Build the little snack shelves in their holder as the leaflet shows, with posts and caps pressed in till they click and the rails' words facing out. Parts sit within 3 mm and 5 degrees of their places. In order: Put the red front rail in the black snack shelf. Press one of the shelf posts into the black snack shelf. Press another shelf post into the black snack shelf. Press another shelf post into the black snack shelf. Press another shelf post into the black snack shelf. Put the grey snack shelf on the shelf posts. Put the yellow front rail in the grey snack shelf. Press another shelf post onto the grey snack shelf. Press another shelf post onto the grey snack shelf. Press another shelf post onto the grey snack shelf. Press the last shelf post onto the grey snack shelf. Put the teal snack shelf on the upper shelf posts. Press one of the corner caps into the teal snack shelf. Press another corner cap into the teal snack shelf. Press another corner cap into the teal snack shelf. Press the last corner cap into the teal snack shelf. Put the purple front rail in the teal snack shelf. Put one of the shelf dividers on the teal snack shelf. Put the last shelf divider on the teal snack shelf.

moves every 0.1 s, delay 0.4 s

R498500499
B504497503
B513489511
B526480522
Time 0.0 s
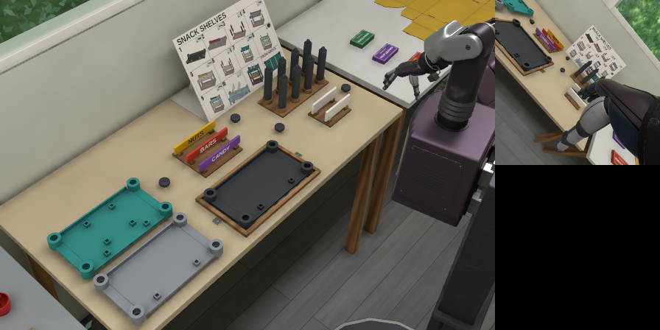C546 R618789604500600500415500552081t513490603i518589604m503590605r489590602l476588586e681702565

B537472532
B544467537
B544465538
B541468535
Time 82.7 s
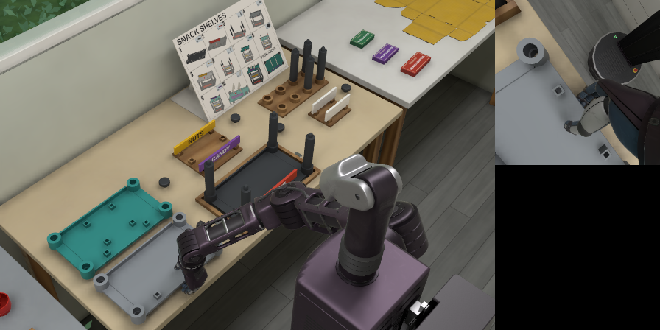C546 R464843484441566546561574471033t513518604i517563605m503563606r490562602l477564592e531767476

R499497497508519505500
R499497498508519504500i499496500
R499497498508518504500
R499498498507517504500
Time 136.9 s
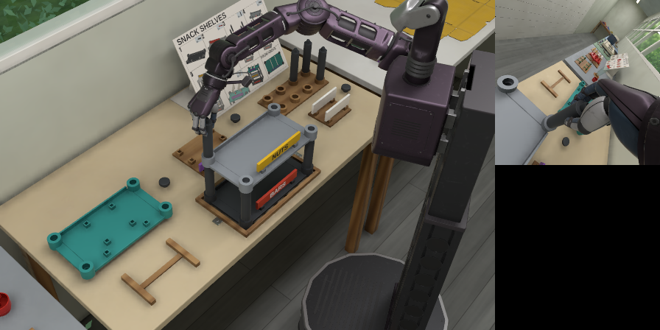C546 R479780555499600501441500419020t514522605i520555605m506555605r491536547l481535543e547728609

Rt500495500i500505500m500505500
Rt499494499i500507499m500507499r500498502l501499503
Rt499496500i500504500m500505500r500499503l500499503
Rt499499500i499501500m500502500r500498506l501498504
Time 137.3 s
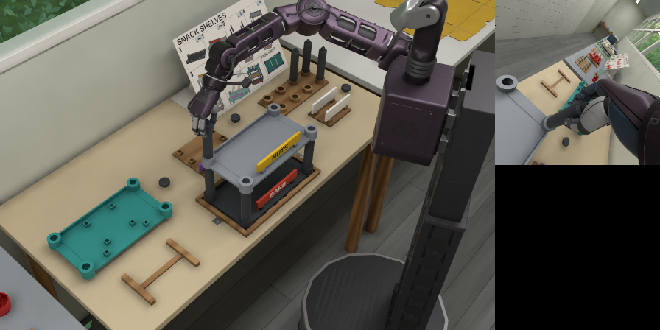C546 R479781554499600501441500419025t514520605i521558606m506557606r491536547l481535543e547728609

R501499499l500500502
R501493499t499501500r500500503l500500501
R501484499t499497500i500503500m500503500r500500502l500500501
R501473499r500500502
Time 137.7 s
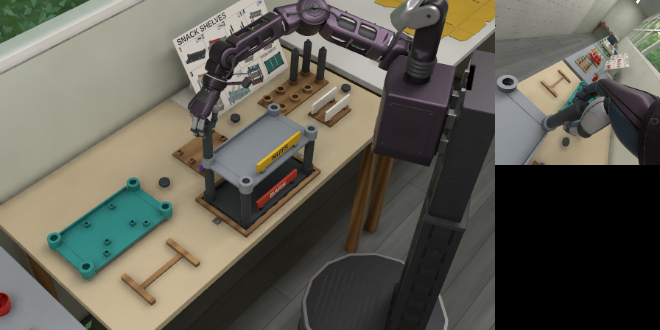C546 R479781554499600501441500419035t514515604i520563605m506563606r491535551l482534546e547728609

R501467499500501500500l500500501
R502469499500502500500l500500501
R502478500500503500500
R502489500500503500500
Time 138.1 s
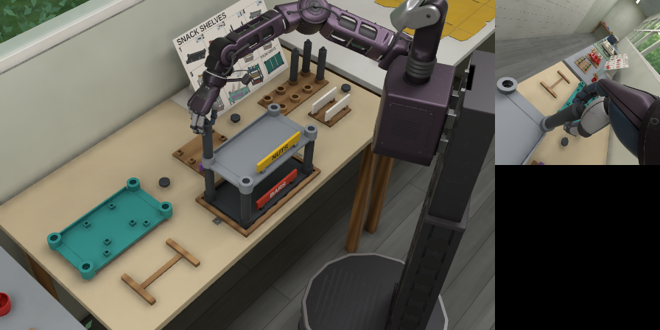C546 R479775555500600501441500419038t513514604i520565605m506565606r492534554l482534548e548726608

R501496500l501500501
hold
hold
Rl500499500
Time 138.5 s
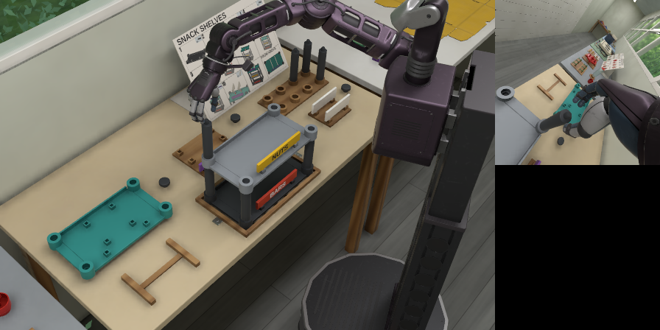C546 R479766555499600501438500421040t512513604i520565605m506566606r492534555l481534549e549721607

hold
R500499504
R498500516500501501500
R495500534501502501500
R494502555502502501500
R495504574502503501500e511505537
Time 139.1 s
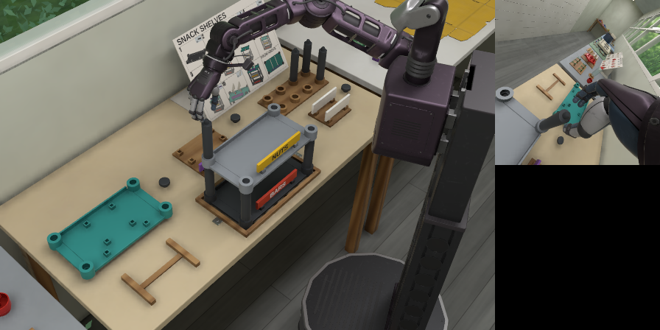C546 R479766555500600501438500422040t512513604i520565605m506566606r492534555l482533550e549721608

R499509591502503501500e517507545
R507513605502504501500e523510552
R517518614502504500500e529515555
R529524622501505499500e536518557
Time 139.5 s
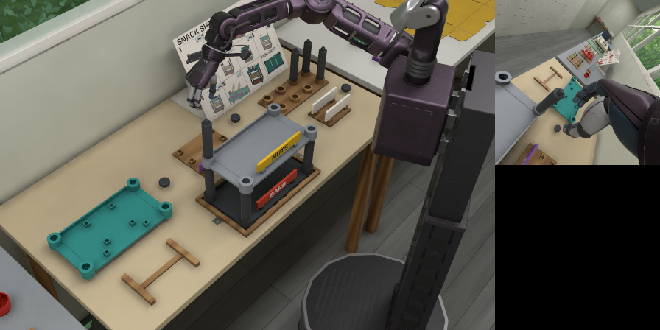C546 R477767575498600502435501424040t512513604i520565605m506566606r492534555l482533550e552723618

R542531623501504499500e542521556
R554536618501504499500e548523552
R565538609500504498500e553524545
R574540597500504498500e553525540
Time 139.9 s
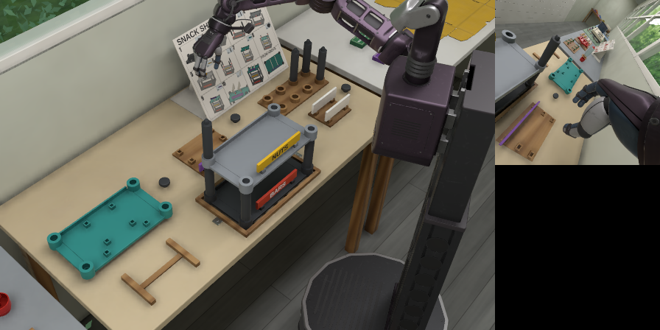C546 R482774619498600504431501427040t512513604i520565605m506566606r492534555l482533550e563728640

R579540584499503498500e555523532
R579538570499502499500
R575534556499502499500
R567529541499502500500
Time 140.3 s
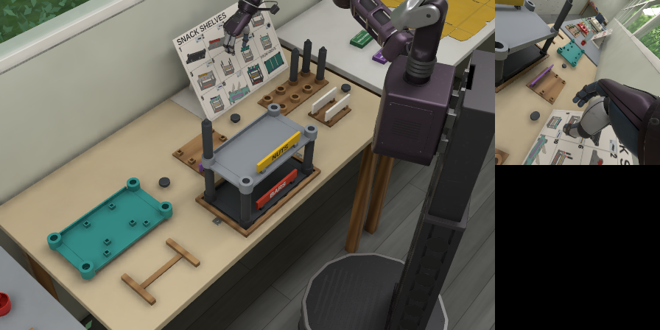C546 R506789663499600503427502431040t512513604i520565605m506566606r492534555l482533550e584737658

R557524529499502500500
R542517519499501500500
R526510511499501499500
R512504504
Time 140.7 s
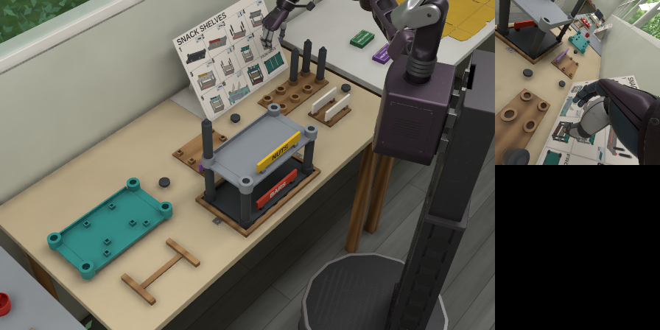C546 R536803687500600501425501433040t512513604i520565605m506566606r492534555l482533550e604746667

hold
hold
hold
hold
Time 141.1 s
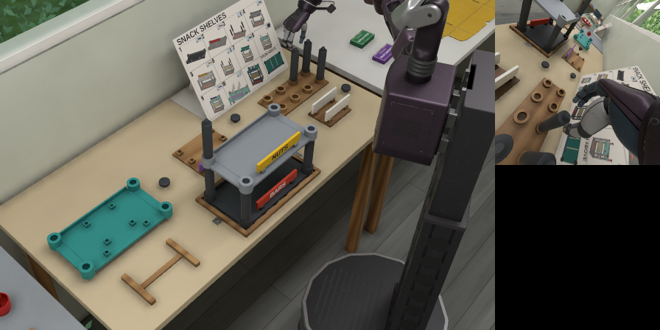C546 R548808693500600500424500435040t512513604i520565605m506566606r492534555l482533550e612749668

hold
R499499498
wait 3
R500506499
R500513499
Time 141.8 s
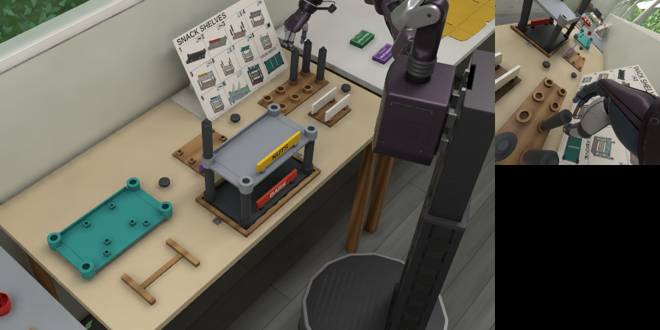C546 R548808693500600500424500435040t512513604i520565605m506566606r492534555l482533550e612749668

R500522498
R500527498
R500526499
R500519499
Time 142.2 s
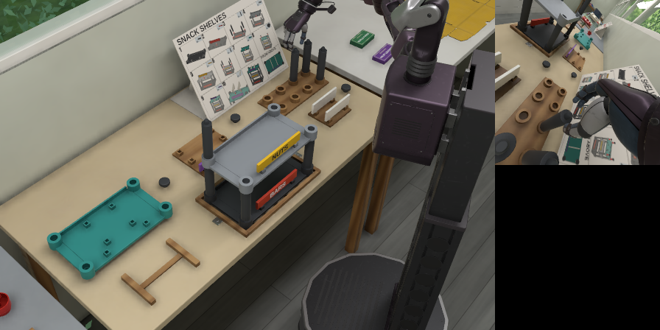C546 R548811693500600500424500434040t512513604i520565605m506566606r492534555l482533550e611750668

R500510499
hold
hold
Rt500506500i500494500m500493500
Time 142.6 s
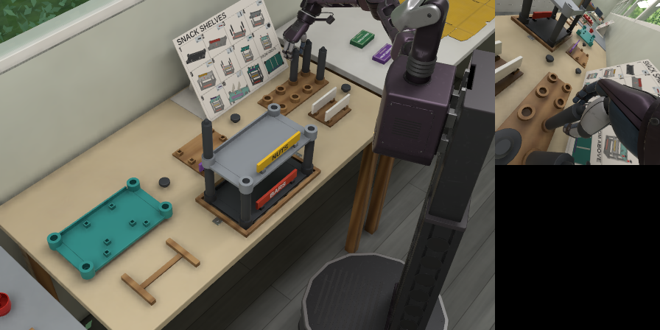C546 R547820693500600500424500435040t512513604i520565605m506566606r492534555l482533550e608754668

Rt500512500i500488500m500487500
Rt500512500i500488500m500487500
Rt500511500i500492500m500494499
Rt500502499i500499499
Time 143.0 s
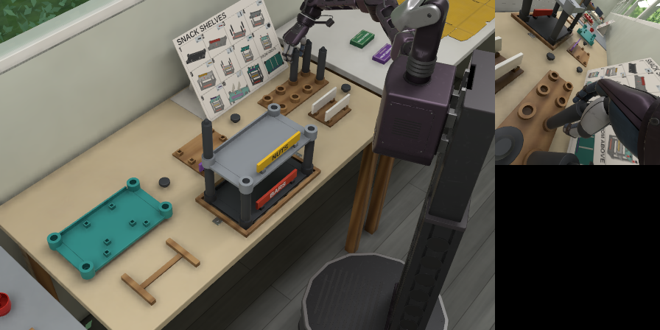C546 R547821693500600500424500435038t512514605i520564605m506565606r492534555l482533550e608755668

Rt501508497i499497498m499496497r500500499
Rt502514496i499494498m499492497r500500497l501500498
Rt502516495i499493498
R500498498
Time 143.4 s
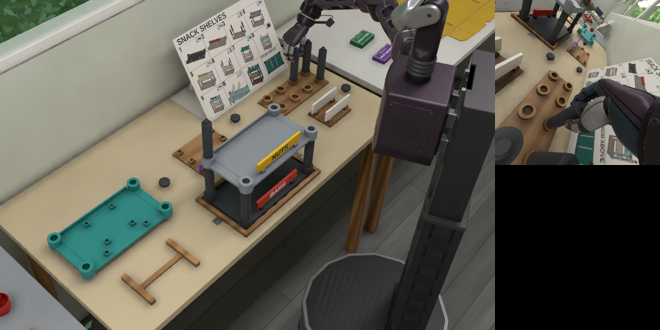C546 R547821693500600500424500435023t512520605i520556606m506556606r492534555l482533550e608755668

R500493498t501515496i499492498m500492497r500500498l501500498
R501488499r500500498
R501485499r500500498l500500498
R501486498
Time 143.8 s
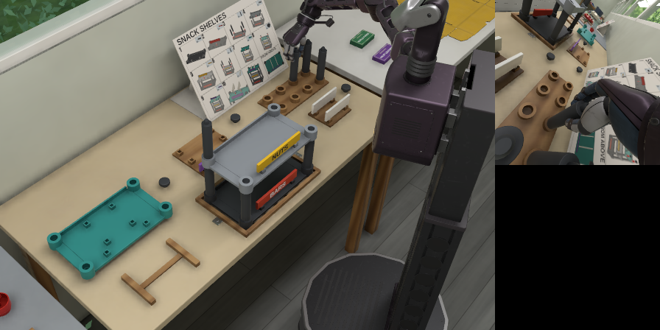C546 R547821693500600500424500435021t513522604i520556605m505556606r492534553l482533548e608755668

R500490498r500500498l500500498
hold
hold
Rr500501498l500501499
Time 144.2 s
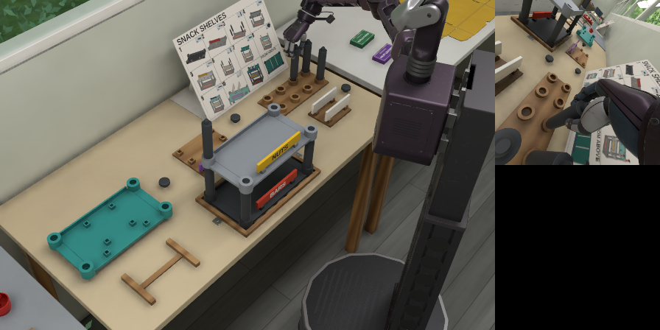C546 R548817693500600500424500435021t513522604i520555605m505555605r492534551l482533546e610753668

hold
R498497497
R495494493500498500500
R488489485
R480485476501497500500
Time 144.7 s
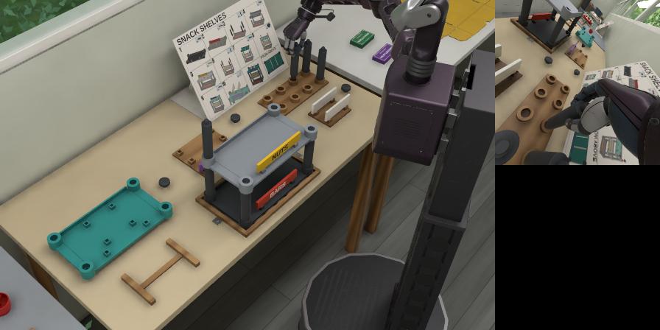C546 R548816693500600500424500435021t513522604i520555605m505555605r492534548l482533544e610752668

R474481468500497500500
R470478461500496500500
R469477456500496500500
R469477453500496501500
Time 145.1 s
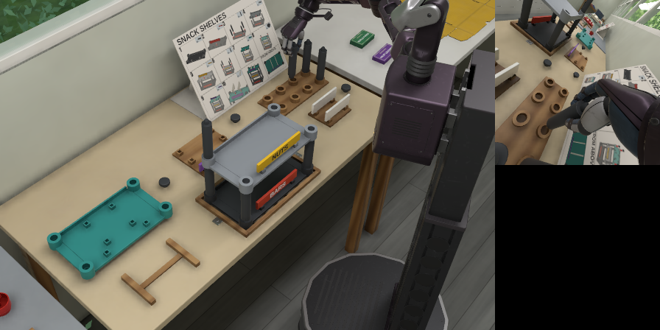C546 R543812688500600500426500433021t513522604i520555605m505555605r492534548l482534544e609750668

R471479453499497501500
R472480452499497501500
R474480450500496500500
R475480449500496500500
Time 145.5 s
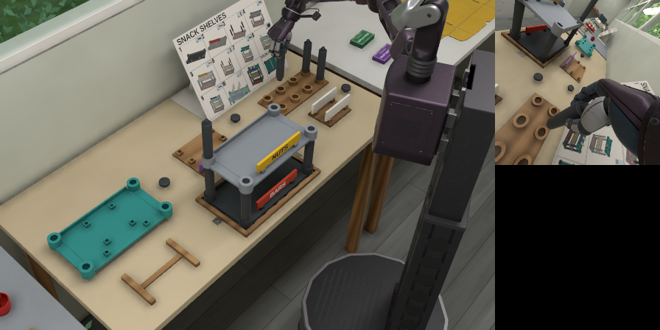C546 R531804672500600500430500429021t513522604i520555605m505555605r492534548l482534544e605745667

R476481448500496500500
R478481448500496500500t500515496r500501499l500501499
R479482447499495500500
R481482447499495501500
